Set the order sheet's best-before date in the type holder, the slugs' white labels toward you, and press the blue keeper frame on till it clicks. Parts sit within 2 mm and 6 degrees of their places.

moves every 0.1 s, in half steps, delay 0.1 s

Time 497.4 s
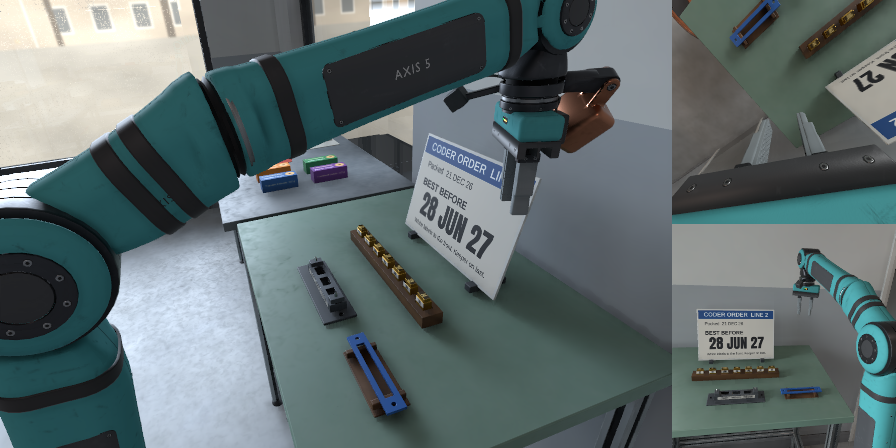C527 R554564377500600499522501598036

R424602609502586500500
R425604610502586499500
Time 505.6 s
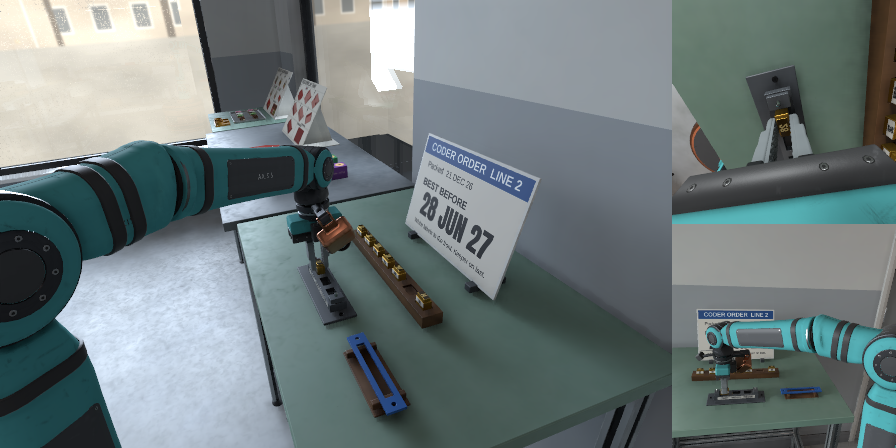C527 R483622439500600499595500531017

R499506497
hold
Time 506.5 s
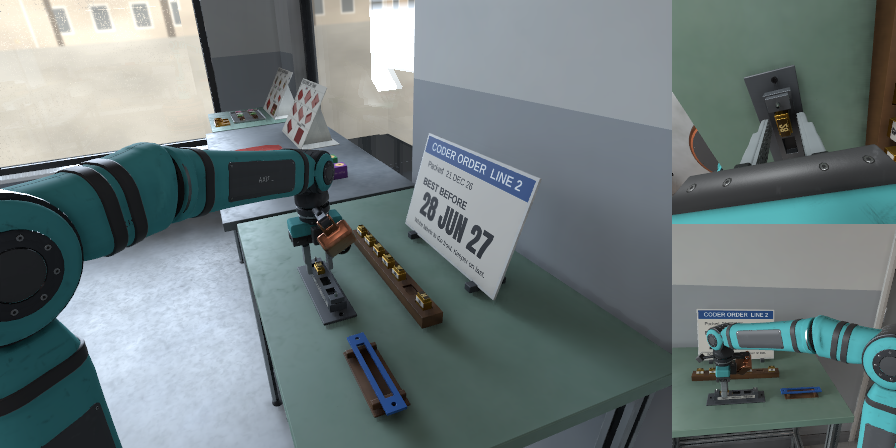C527 R483623439500600499595500531036

R498494499
R498490499
R499476497
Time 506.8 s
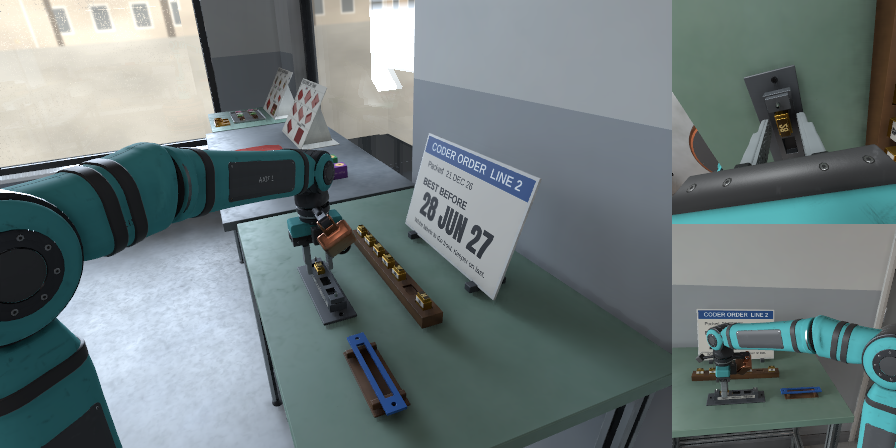C527 R483623439500600499595500531036

R499456497
R508444501
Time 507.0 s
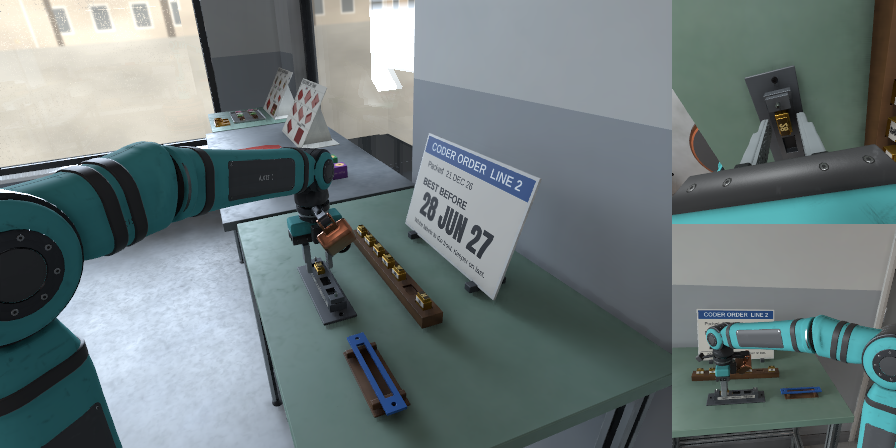C527 R483621439500600499595500531036

R521446507
R547460517
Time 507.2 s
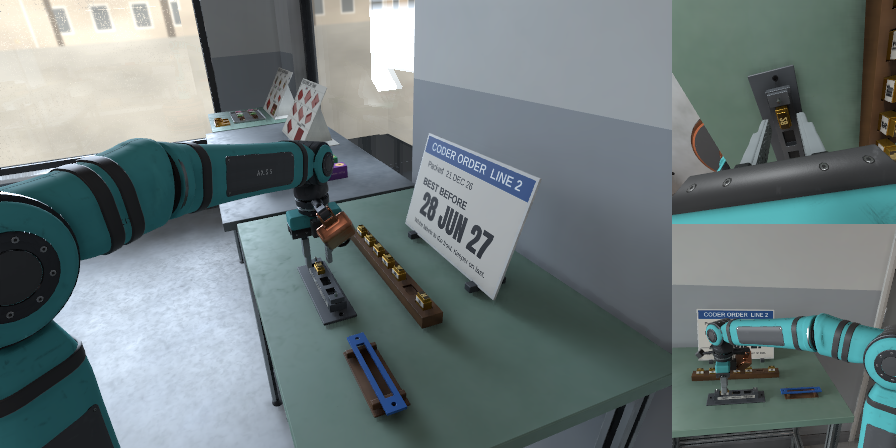C527 R484616439500600499595500531036

R575476528
R601488539
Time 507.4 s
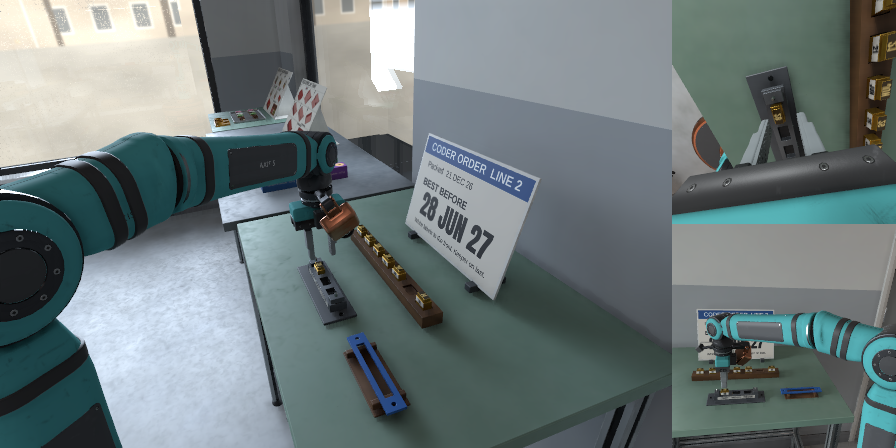C527 R488613440500600499595500530036

R618496545
R620498545
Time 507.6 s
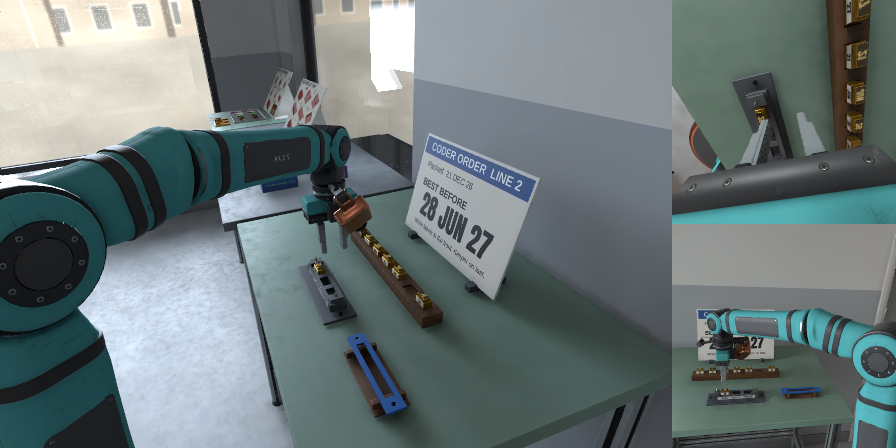C527 R497613444500600499595500531036

R611498540
R589500531
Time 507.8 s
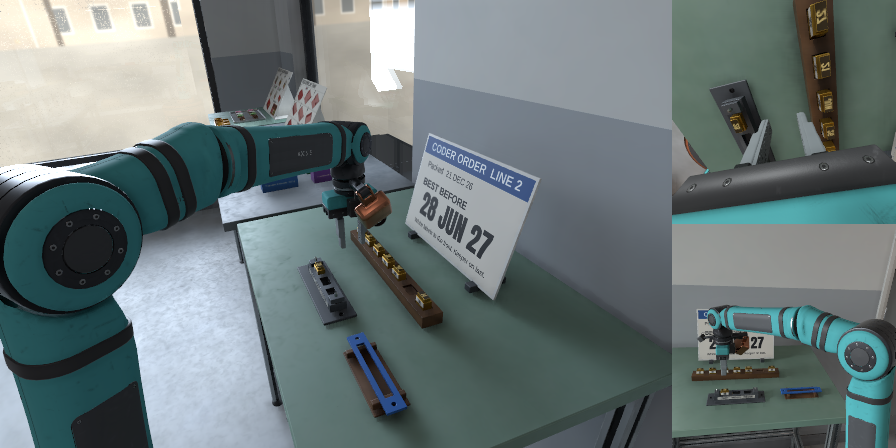C527 R510613449500600499595501531036

R560506522
R532510511
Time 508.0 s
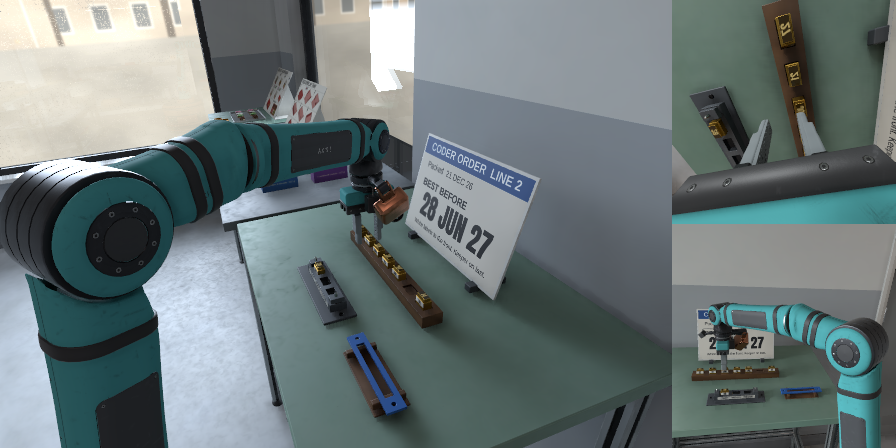C527 R515613451500600499595501531036

R513510504
R502508501
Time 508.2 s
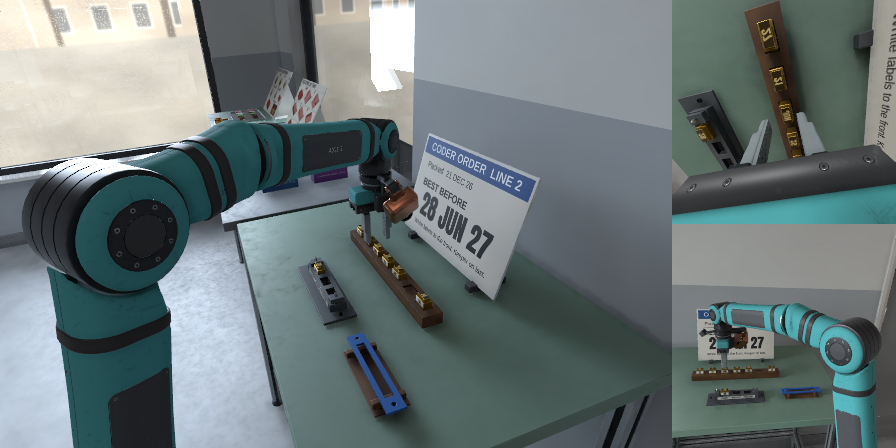C527 R518614452500600499595500531036

hold
R499500497
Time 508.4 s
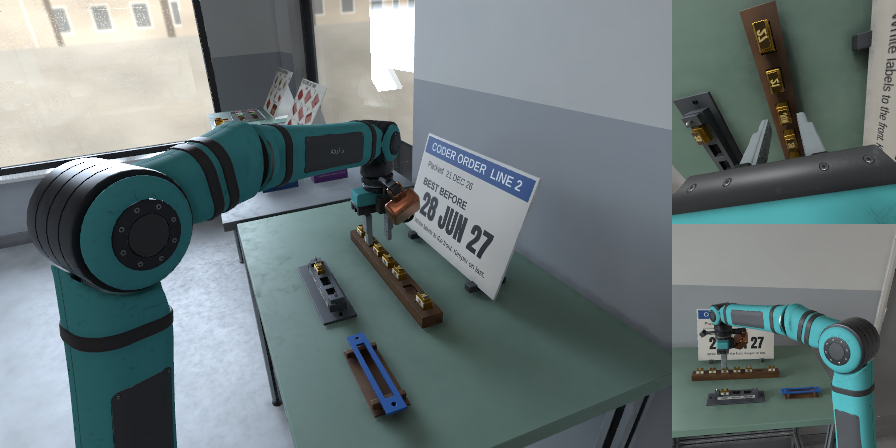C527 R518615452500600499595500531036

hold
hold
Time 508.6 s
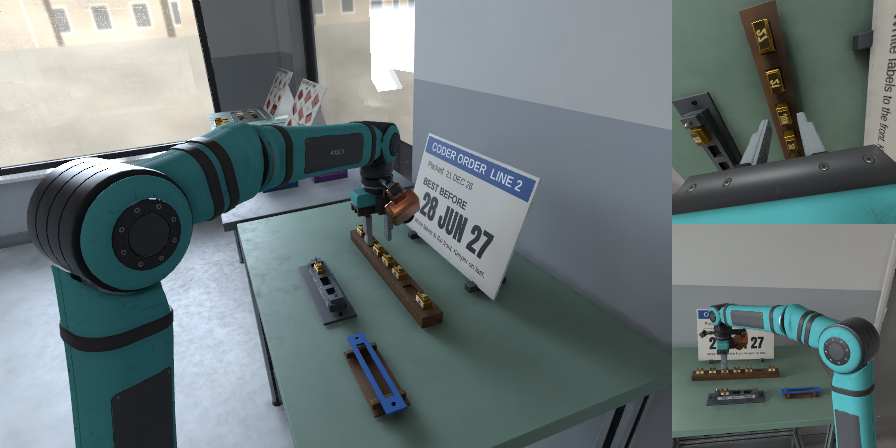C527 R518615452500600499595500531036

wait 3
R499502497
R499508497
R499520497
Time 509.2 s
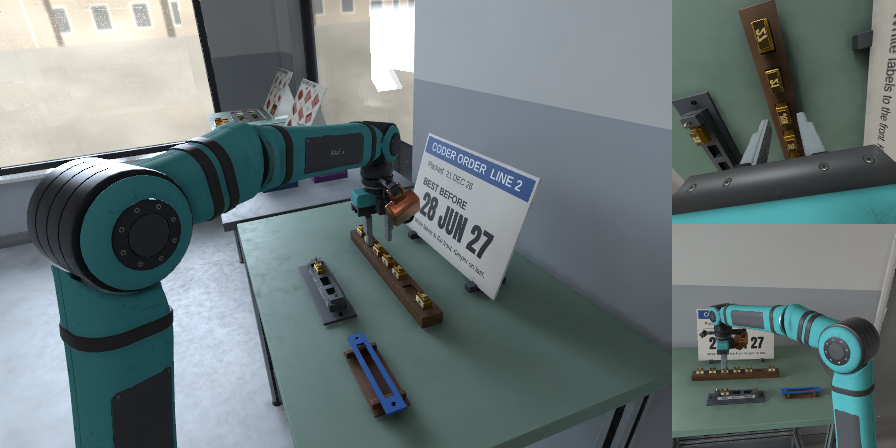C527 R518616452500600499595500531036

R498528499
R498528499
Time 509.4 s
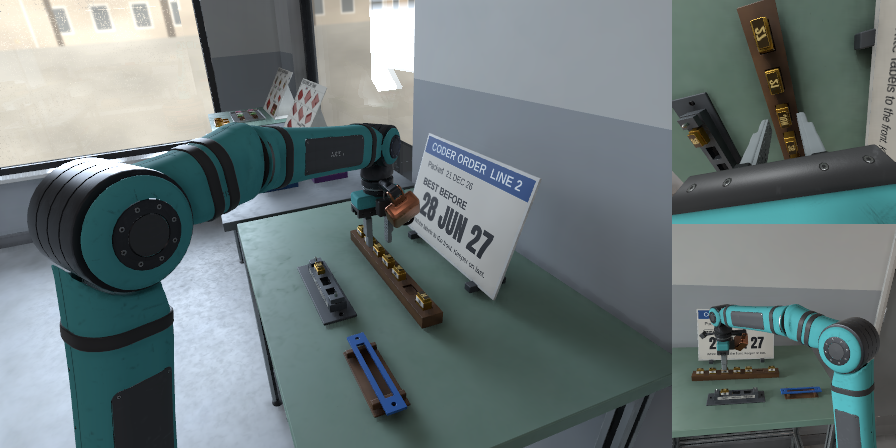C527 R518618452500600499595500531036

R499520497
R499510497
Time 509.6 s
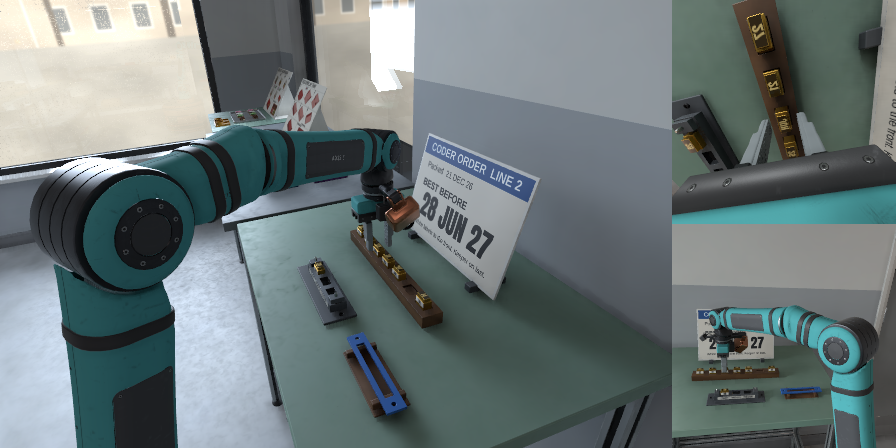C527 R518620452500600499595500531036

hold
hold
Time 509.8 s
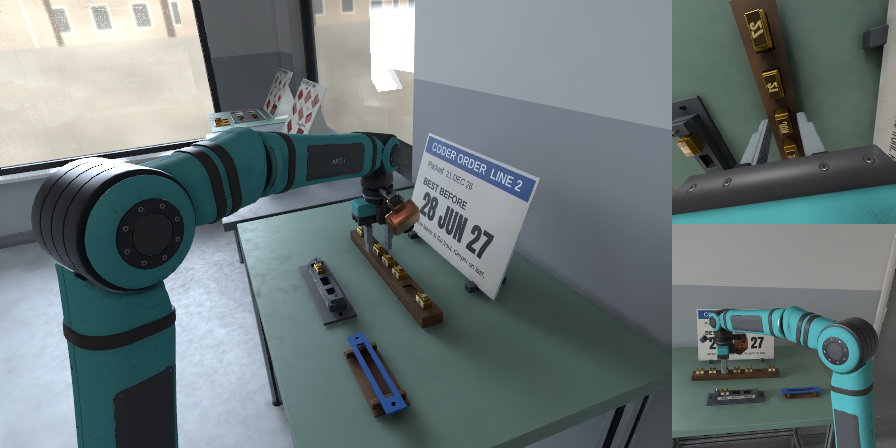C527 R518621452500600499595500531036

R499496497502500501464
hold
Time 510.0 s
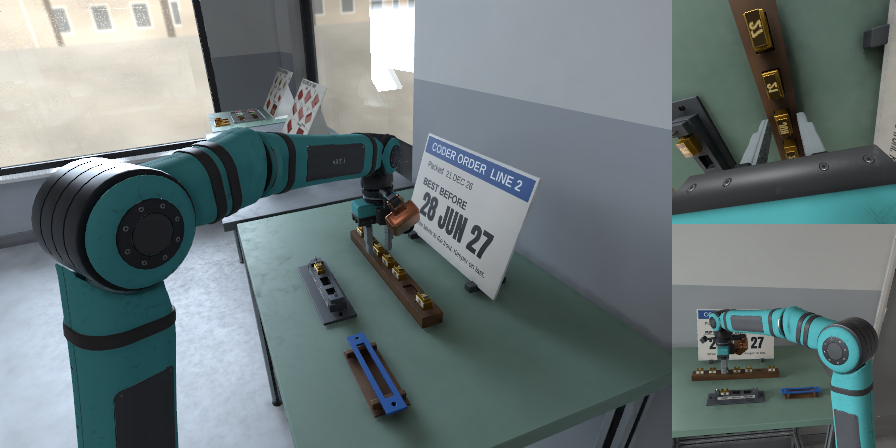C527 R518622452500600499595500531036

hold
hold
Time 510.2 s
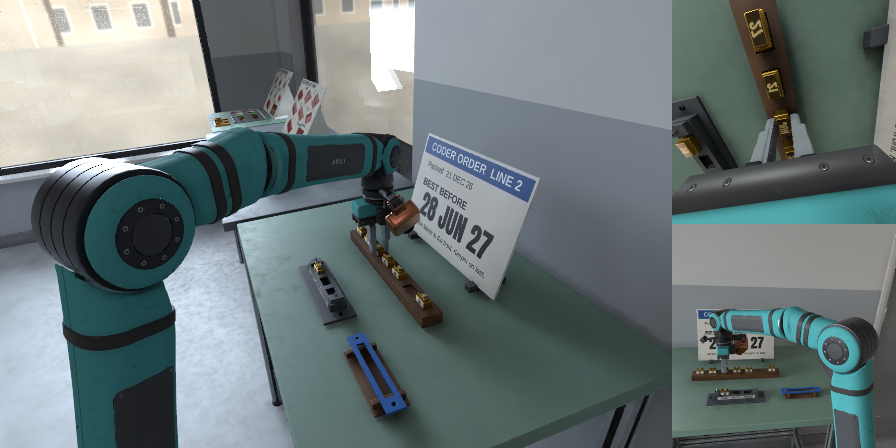C527 R518621452500600500595500531018

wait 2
R499490497
R499482497
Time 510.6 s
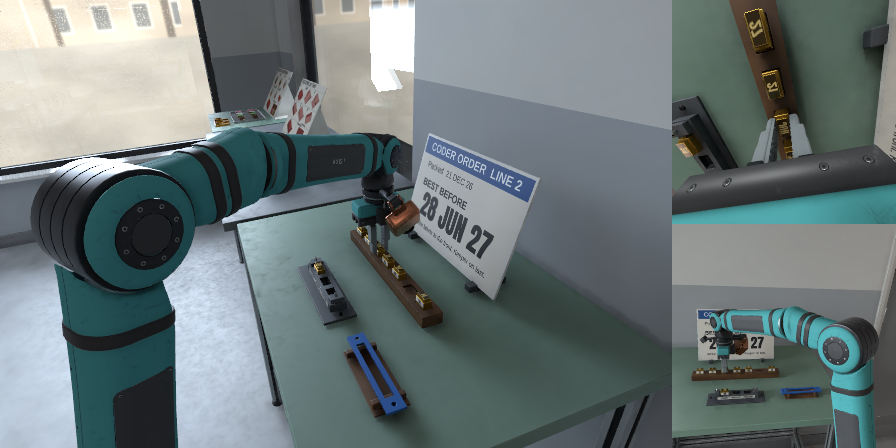C527 R519621452500600500595500531017

R497462497
R493446496
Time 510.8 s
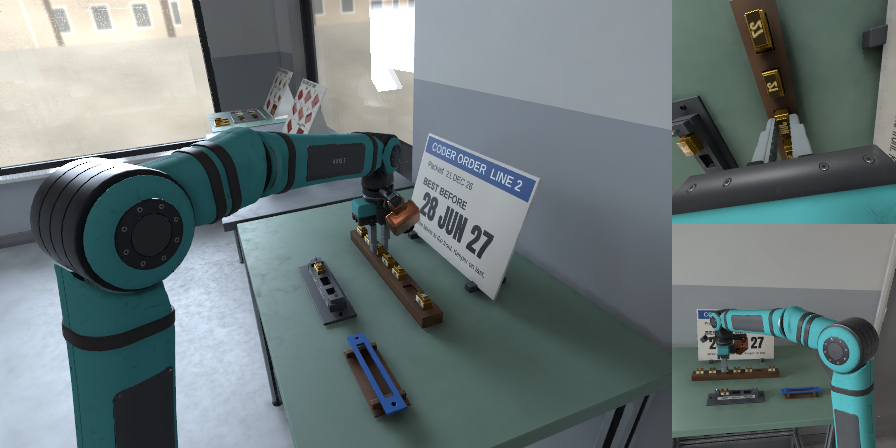C527 R519620452500600500595500531017

R481442486
R463452471
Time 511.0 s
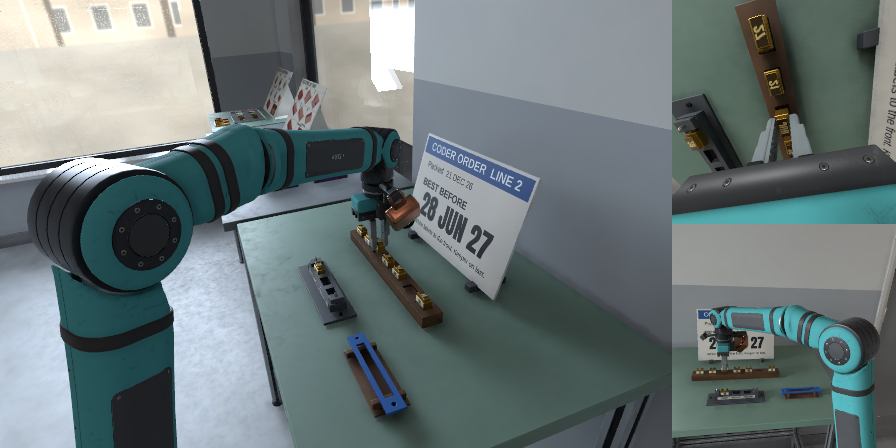C527 R518615452500600500595500530017

R438470451
R412484434
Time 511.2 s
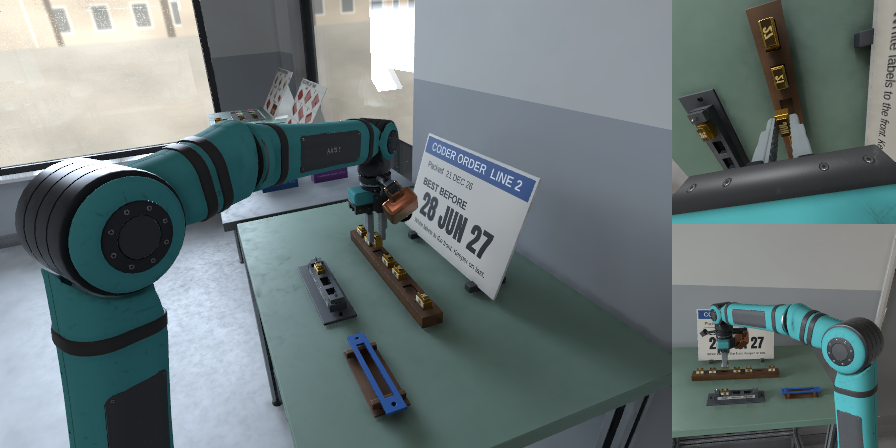C527 R515612450500600500595500530017

R395492420
R389496414
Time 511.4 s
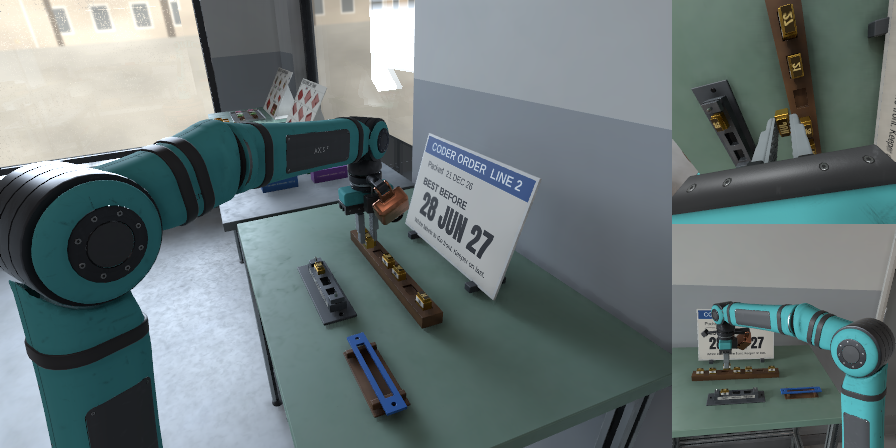C527 R505611442500600500595500530017

R396502419
R409508429
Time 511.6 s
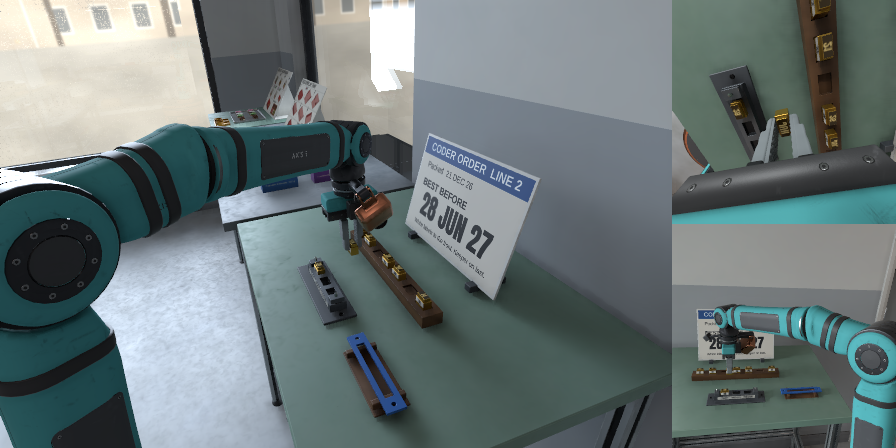C527 R498611437500600500595500531017

R434520450
R458530468
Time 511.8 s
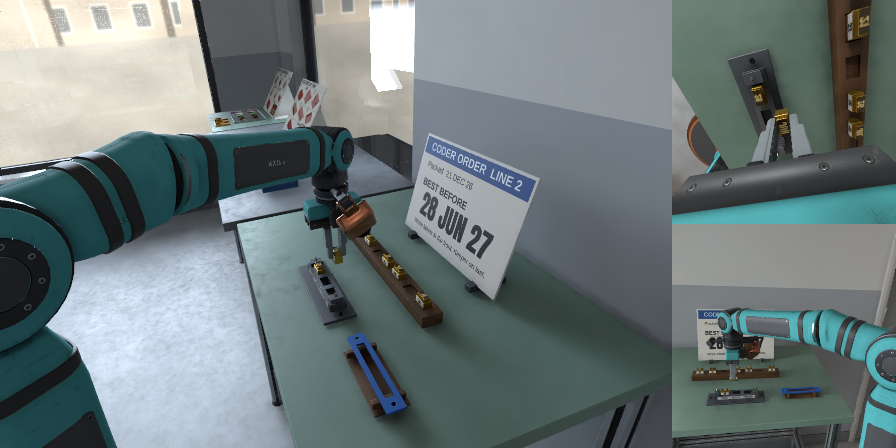C527 R490612431500600500595500530017

R480534485
R492532493500500500500
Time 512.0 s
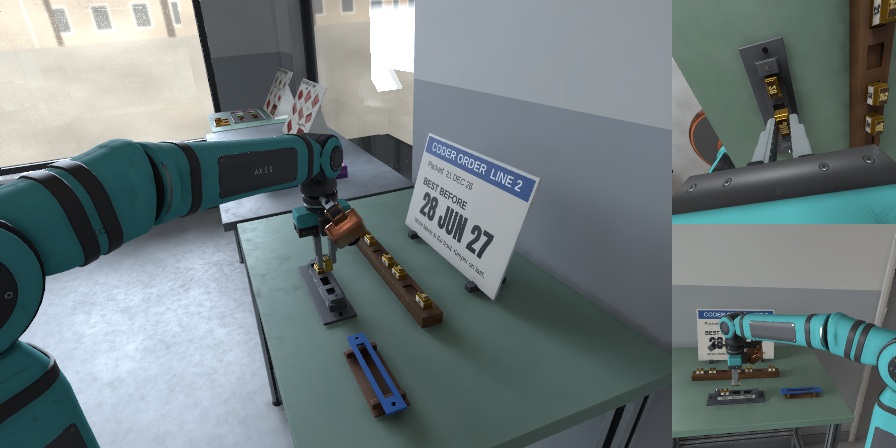C527 R487615429500600500595500531017

R497522497
R499512497
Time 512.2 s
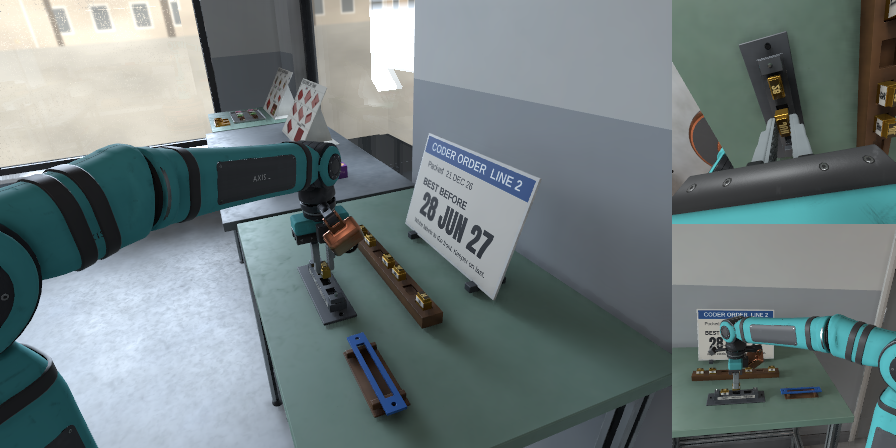C527 R487618428500600500595500531017

R499504497
hold
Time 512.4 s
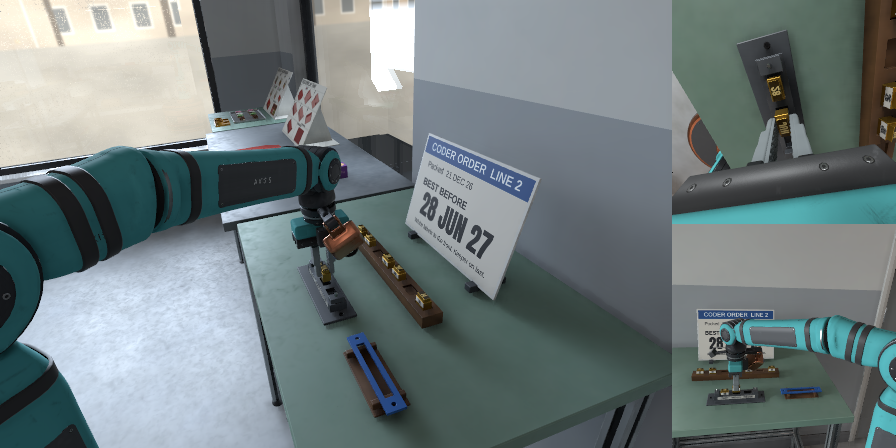C527 R487619428500600500595500531017

R499498497
hold
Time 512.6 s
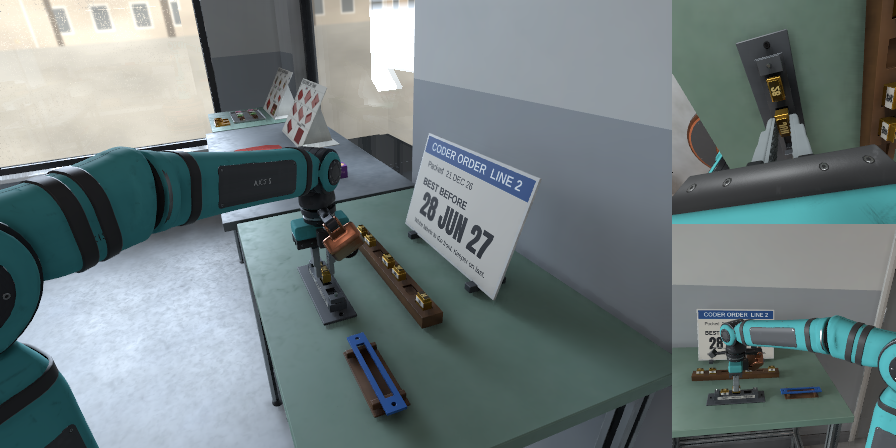C527 R487619428500600500595500531017

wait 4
R499498497
R499500497
R499504497
R498506499
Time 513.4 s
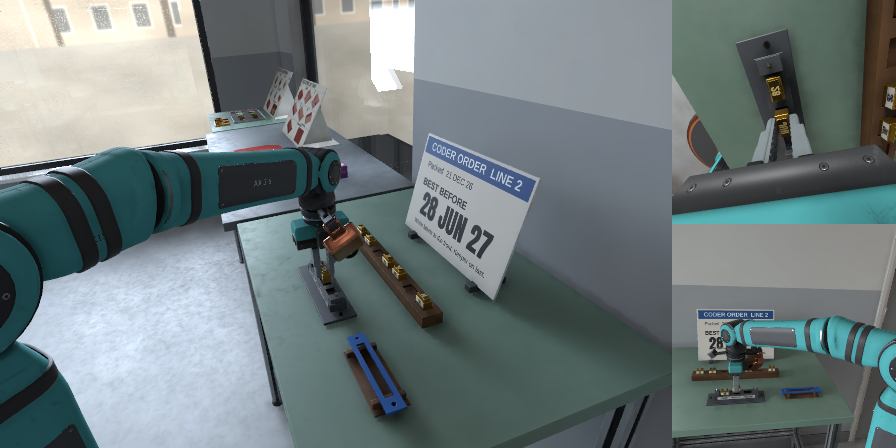C527 R487620428500600500595500531017

R498506499
R498506499
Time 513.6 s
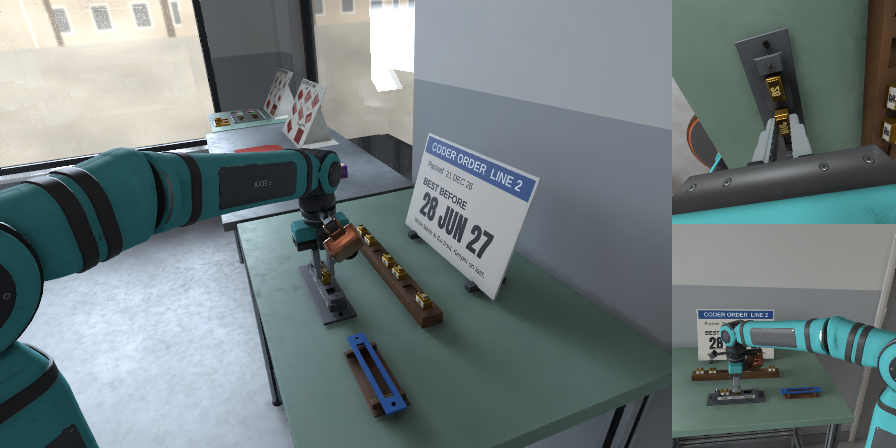C527 R487621428500600500595500531017

R499506497
R499508497
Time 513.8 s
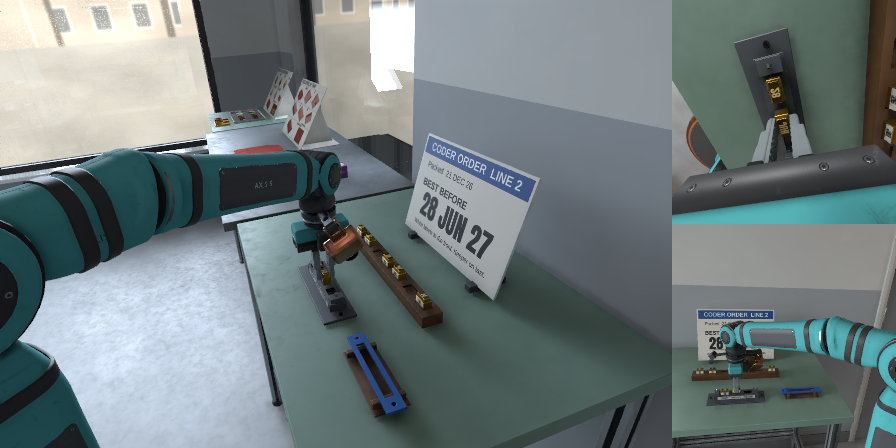C527 R487621428500600500595500531017

R499506497
R499506497
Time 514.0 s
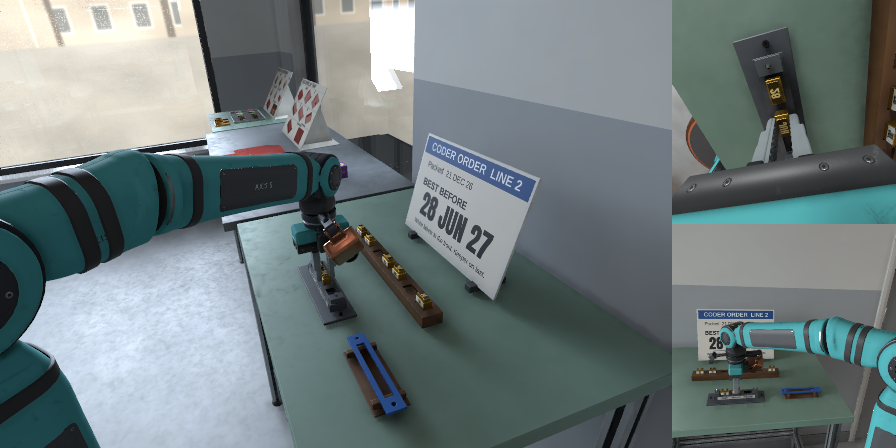C527 R487622428500600500595500531017

hold
hold
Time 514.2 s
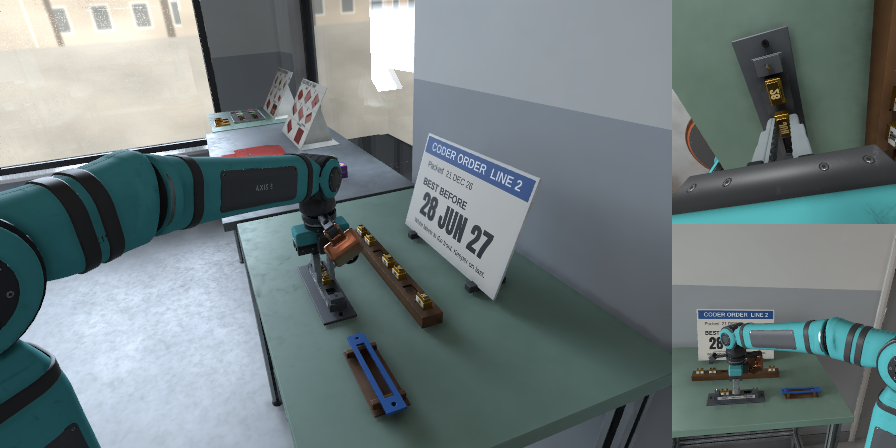C527 R487623428500600500595500531017

R499498497
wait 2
R499498497500500500519
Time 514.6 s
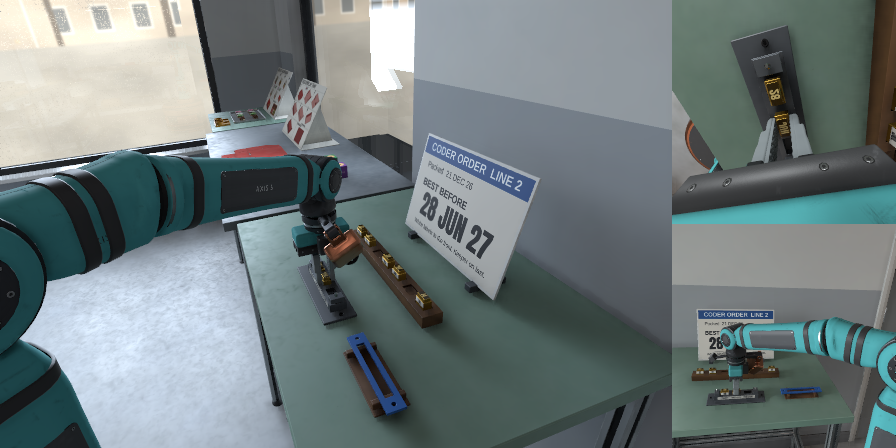C527 R487623428500600500595500531017

hold
hold
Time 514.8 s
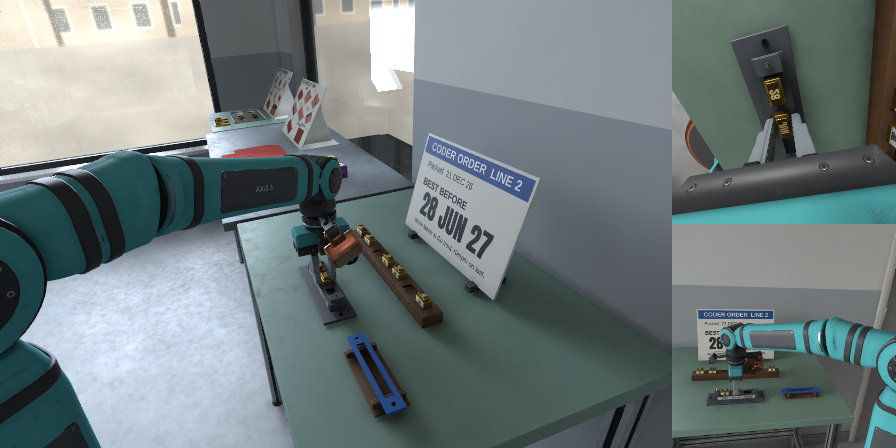C527 R487623428500600500595500531036

hold
R499494497
R499488497
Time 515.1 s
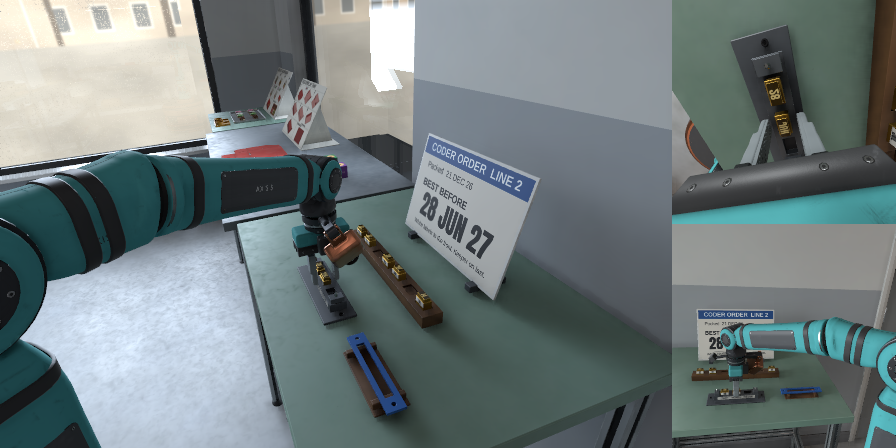C527 R487623428500600500595500531036

R498472499
R498454499
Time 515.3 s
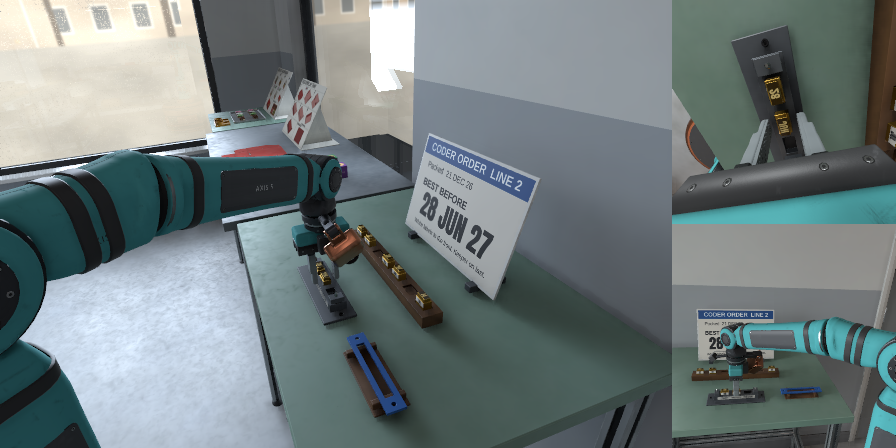C527 R487622428500600500595500531036

R503444509
R511448525
